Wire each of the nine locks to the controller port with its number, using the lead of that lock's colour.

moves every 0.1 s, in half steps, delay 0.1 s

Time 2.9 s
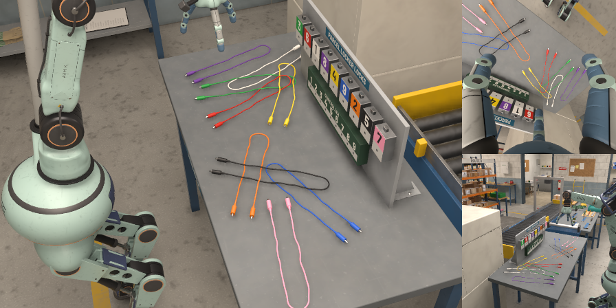C544 R478706587500600500469500595142t500418647i571541647m429541647e398666563

hold
B505501499
B519502497
B534503495
B542503493
B540503493
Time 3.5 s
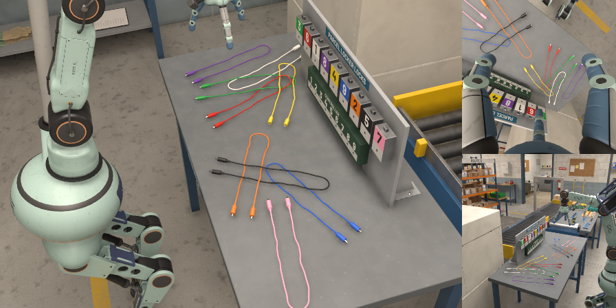C544 R486706590500600500470500596142t500418647i571541647m429541647e404666566

B528502496
hold
hold
hold
hold
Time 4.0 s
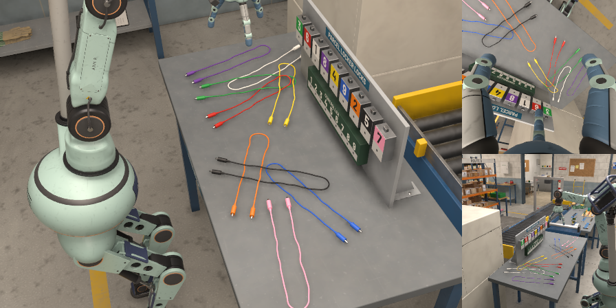C544 R496706592500600500471500596142t500418647i571541647m429541647e416666570

hold
hold
hold
hold
hold
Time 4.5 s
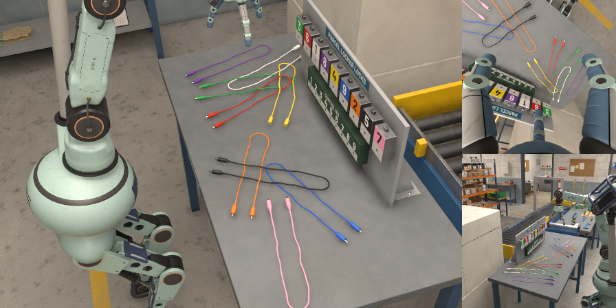C544 R496706592500600500471500596142t500418647i571541647m429541647e415666570

hold
hold
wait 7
R501502510501510496500t500508500i493496500m507496500
R503506520503520492500t500512500i490494500m510494500
R504516534503530490500t500511500i490495500m510495500
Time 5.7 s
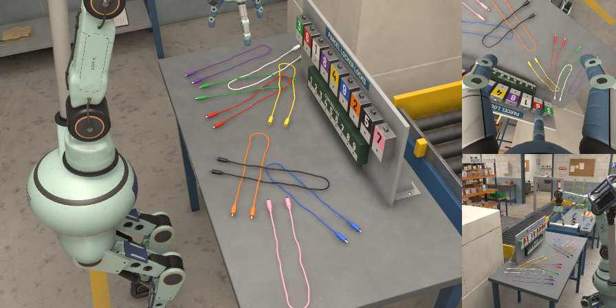C544 R496706593502600501476500597138t500423647i567538647m433538647e415666570

R508526545505538489500t500508499i491495499m509495499
R511538555507544489500t500506500i491495500m509495500
R512544559509544489500t500505500i491494500m509494500
R512548563511544489500t500506500i490494500m510494500
R512550563511544491500t500507500i490494500m510494500
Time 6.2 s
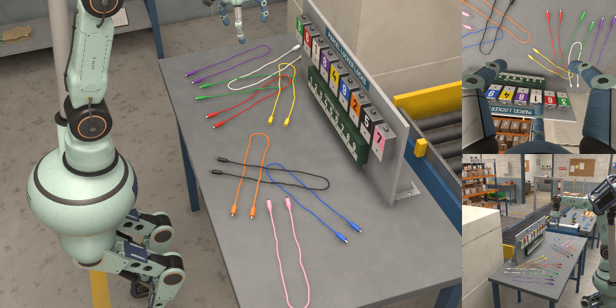C544 R499716607512599503513495599107t500436647i552530647m448530647e413665571

R515552565511544492500t500508500i490494500m510494500
R514552563513542494500t500508500i490494498m510494498
R514554563513542494500t500508500i490494494m510494494
R514552563513540492500t500508500i490494490m510494490
R514552563513540494500t500508500i489494488m511494488
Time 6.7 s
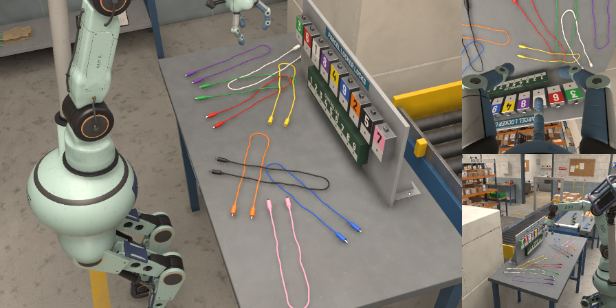C544 R504730624521598506551484585073t500448647i535520643m464520643e416667575

R516554562515540494500t500512494i490494491m510494491
R516554562515540494500t500512491i490495496m510495496
R516552560515538494500t500512489i491495499m509495499
R516554560518538496500t500512491i489494500m511494500
R518556560518540496500t500509495i495497500m505497500
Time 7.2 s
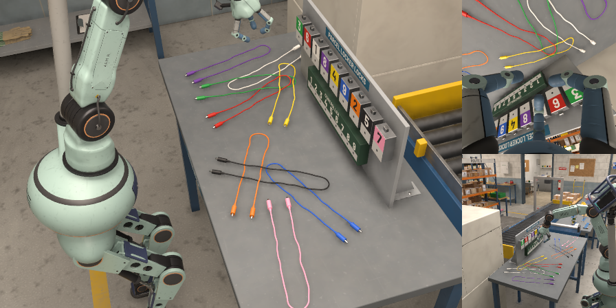C544 R508744641529595509576471558038t500466637i520512633m480512633e422671582

R518556560518540496500t500507497i495497499m505497499
R518554560519538493500t500505499
R520552560521538493500t500505500
R522554558522538495500t500507500
R524556557522538495500t500506500
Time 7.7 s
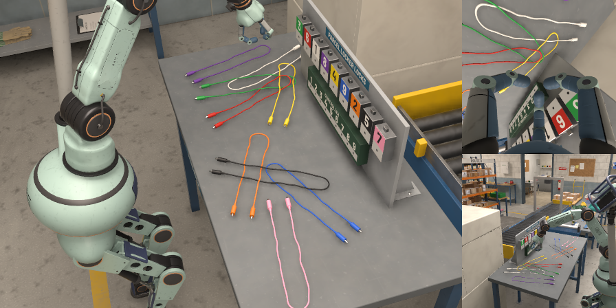C544 R514759658537592513590460520021t500477633i514508632m486508632e429677592

R524554557522538495500t500505500
R524554557524538495500t500501499i497498499m503498499
R527554555526536495500t500504497i493496496m507496496
R531556554526536497500t500502499i498499499m502499499
R533554552526536497500t500501501i503501501m497501501
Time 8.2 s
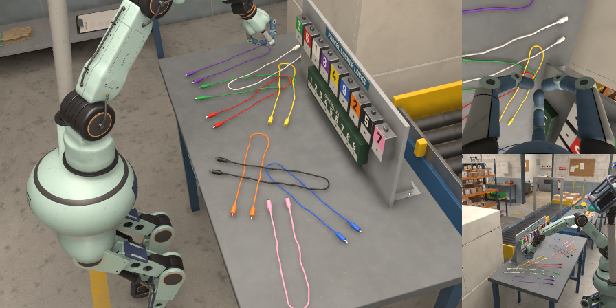C544 R522774673546587517588457479010t500484631i510506630m490506630e436687603

R535556550526536495500
R539556549528534494500i503502502m497502502
R544554545528534494500
R548552540528532494500
R551546534521524493500
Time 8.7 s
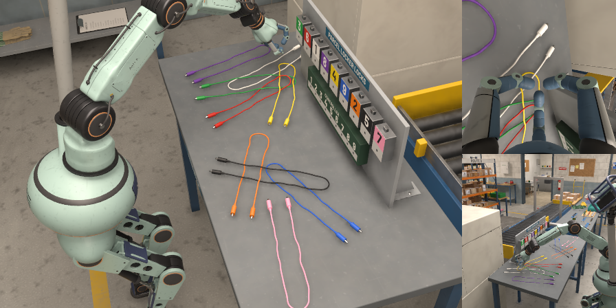C544 R533789686556580520573464443016t500484632i514508633m486508633e444702614

R550540524515516494500
R542528515509510495500
R535518505505506495500
R520510501
hold
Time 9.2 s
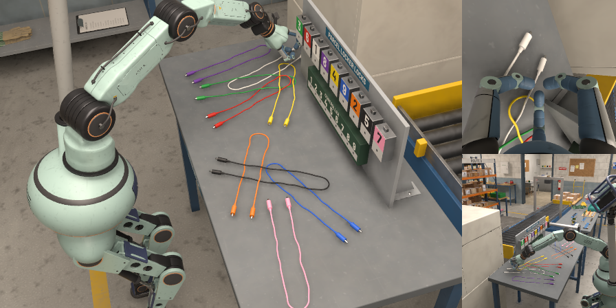C544 R544797691562576521564467431016t500484632i514508633m486508633e450717620

hold
hold
R517510510500494498500
R535520518500488498500
R534526516500488500500
R523524509500490500500
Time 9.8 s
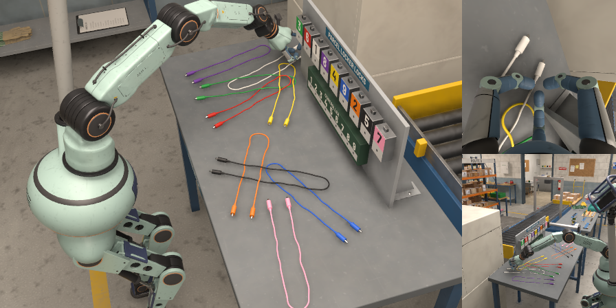C544 R548799693561575524567467434016t500484632i514508633m486508633e452722620

R513520506502492500500
R506516503502494500500
R504512501
R504508501
hold
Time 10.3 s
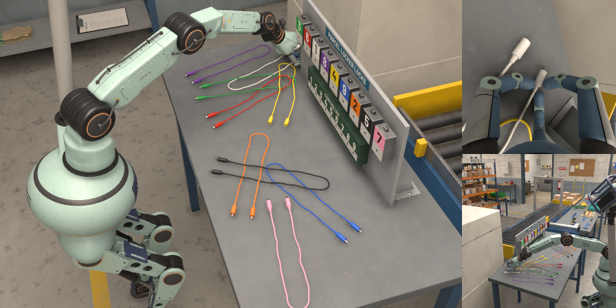C544 R551804695559575529571467438016t500484632i514508633m486508633e455729621

hold
Rm499499500
Rt500505500i496497500m504497500
hold
Ri496497500
Rt500504500i495498500m504497500
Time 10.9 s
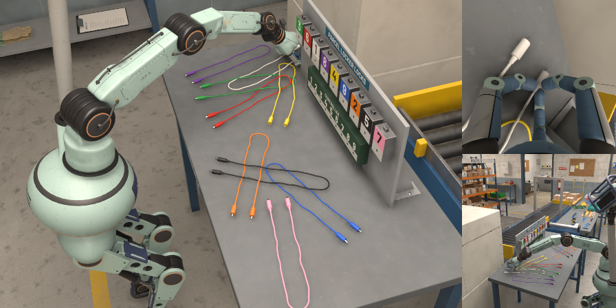C544 R551805695559575529571467438008t500488632i511506633m490507633e455730621

Rt500499500i495498500m504497500
Rt500501498i497498497m503497497
Rt500506495i491495492m509494491
Rt500511492i487493488m513492487
Rt500512492m514490486
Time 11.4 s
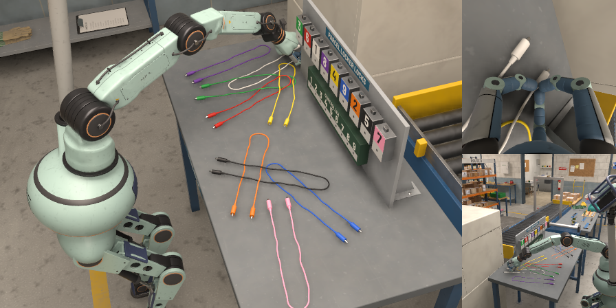C544 R552805695559575529571467438002t500489632i506503629m492506632e455730621

Ri489494492m514490488
Rt500508496i493496496m510492492
Rt500508495
hold
R485492496498498500500i492496495
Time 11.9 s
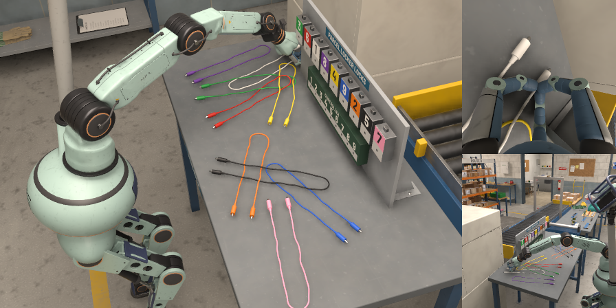C544 R551805695559575529571467438001t500490632i505502629m492506633e455730621

R461474491497496504500
R435454480499492510500m511492491
R419442464502486514500t500509494i491496494m512492490
R418442444506486517500t500511493i490495493m513491488
R425446423513490521500t500512492i489494491m514490487
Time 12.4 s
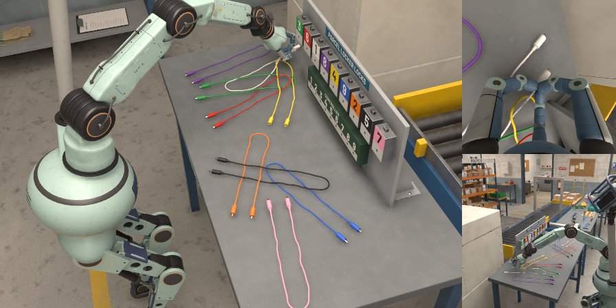C544 R534793688550580534579475444001t500490632i505502630m492506633e448705612

R442454411515494522500t500512491i488493490m515489486
R461464406515498520500t500512491
R478476406516500518500
R488484407516504514500
R496488406517510510500
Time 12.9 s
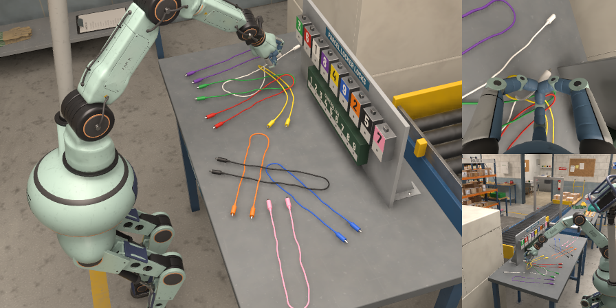C544 R524785667537580547583495444001t500490633i505503630m492506633e443688596

R502494405517512504500t500511492i489494492m514490487
R506500406516516500500t500509494i492495494m511492490
R510502410514518496500
R515506415511520492500
R522510418507522489500
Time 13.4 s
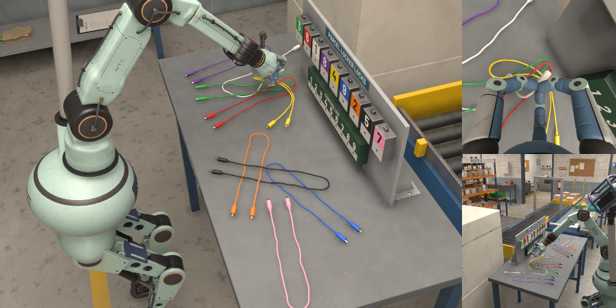C544 R525784642544572554574504433001t500490633i505503630m492506633e439681583

R529514428502524488500
R533518441498522486500
R535522459496516488500t500510493i491495493m512491489
R539522477497510492500t500509494i492495494m511491490
R531518492499506496500
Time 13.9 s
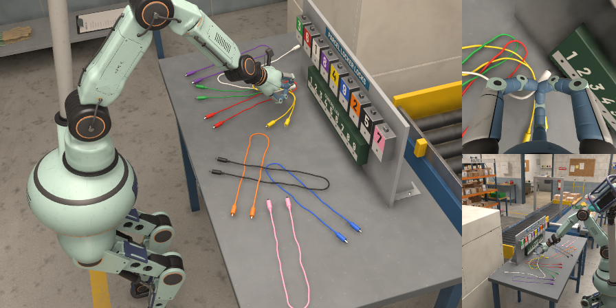C544 R534788626560566545561498421001t500490633i505503630m492506633e442681580

R516508500
hold
R500498500
hold
hold
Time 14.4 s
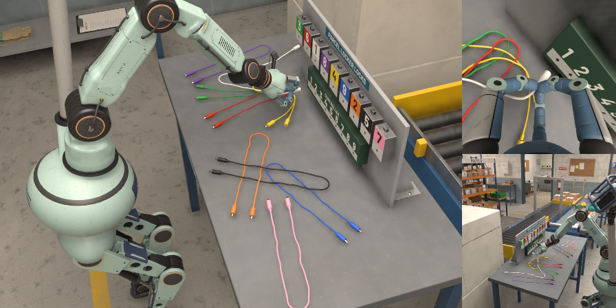C544 R537790625562565544560497420001t500490633i505503630m492506633e445684580

hold
R505498507503502496500
R514496512507502491500
R518498512507502491500
R517498510507504491500
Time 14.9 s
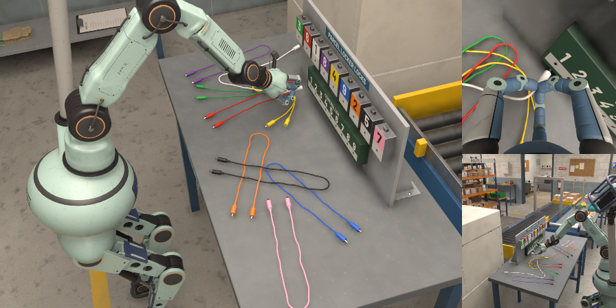C544 R539789627565561545559497419001t500490633i505503630m492506633e445684581

R513500506
R511500505
R510500503
R510500503
R512500502
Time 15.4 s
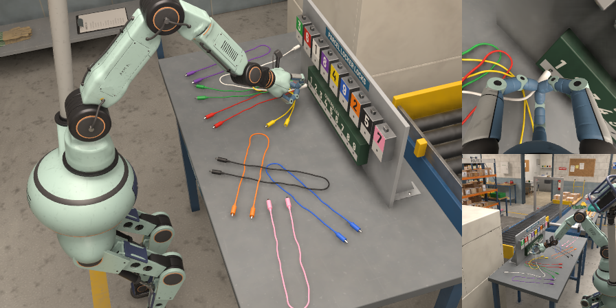C544 R543789629568558545557497418001t500490633i505503630m492506633e448687582

R515500504
R515500504
R519498506t500511493i490495493m514491489
R523500505t500512492i489494492m515490487
R523500507t500513491i488493490m517489485
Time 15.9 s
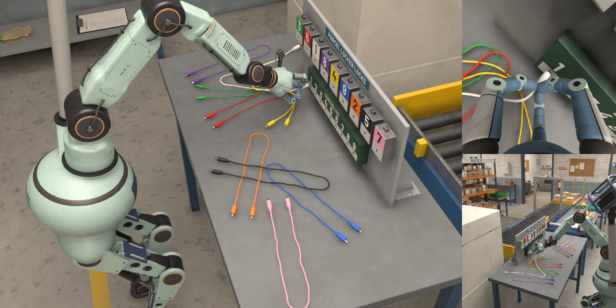C544 R545789629567558545558497418001t500490632i503502630m490506634e449688582

R523498507
Rm519489484
R519496510502500498500t500510495i493494493m518490486
hold
Rt500509495i491492491
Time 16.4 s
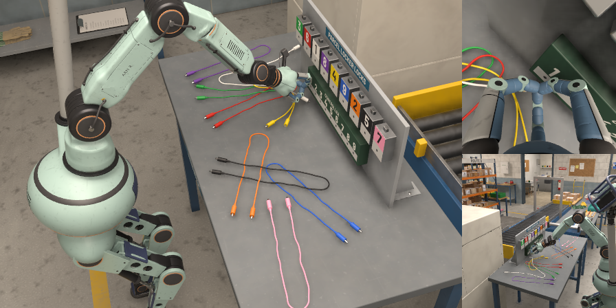C544 R548789630568558546558497418000t500493631i502504630m492502632e450689582

Rt500509494i490492490m516494488
R498500498t500510493i489491489
Rm517493487
R500500500
Rt500509494i490492490m516494488
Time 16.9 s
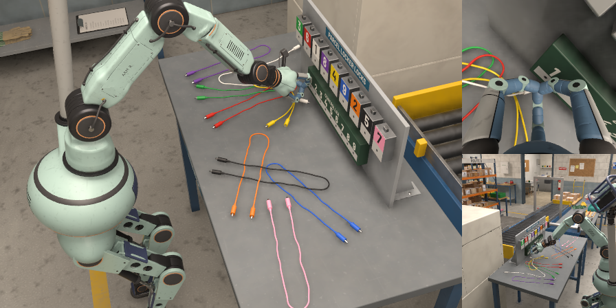C544 R548789630568558546558497418000t500493631i502504630m492502632e450689582

Rt500505497i495494495m510497493
R489496495492494499500t500501500i501497499m504500498
R477492491484488498500t500499500i503498500m502500499
R481492492488490498500
hold
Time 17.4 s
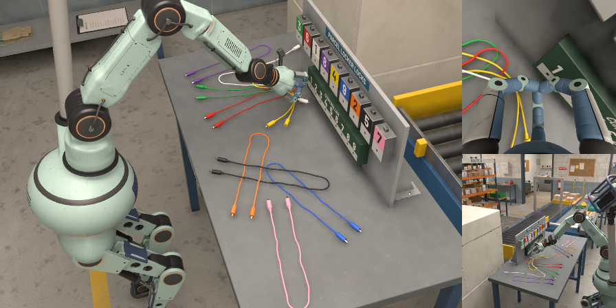C544 R545788629566560545562491422000t500491632i505504631m491502633e448687582

Rm503500498
R500500500
R489494495492492497500t500501500i502499501m502501499
R479488491481480494500t500498500i504501501m499502499
R478488487470466490500t500497501i506502502m498503500
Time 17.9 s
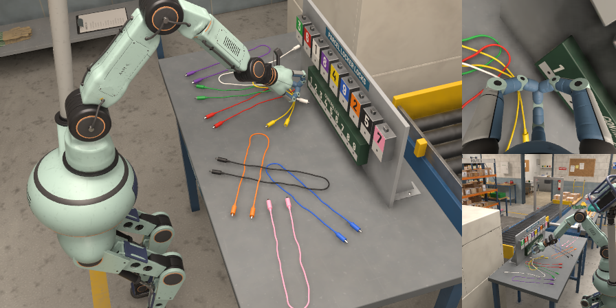C544 R543787628565561545565486426001t500491632i506504631m492503633e447686581

R482492486464454485500
R488494485459448481500
R490496487457448481500i501500500
R492498489457448481500
R495500491457448481500
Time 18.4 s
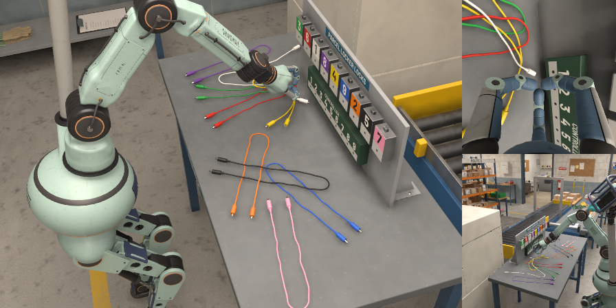C544 R538785625554569547584454471008t500488633i511505633m490505632e444683578

R497502490457448481500i499501500
R499500490457448479500
R497502490455448480500
R499502492455448482500
R499502492455448482500
